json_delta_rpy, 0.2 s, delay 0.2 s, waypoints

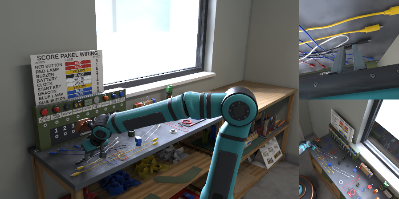R 546 277 898, 57 8 -82, -14 99 0, 16. Camera -524 739 1508, 76 -58 -28, -61 -80 1

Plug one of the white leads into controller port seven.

{"arm": {"position": {"x": 4.6, "y": 1.3, "z": -10.3}, "rotation": {"roll": -0.2, "pitch": 0.4, "yaw": 0.2}}}
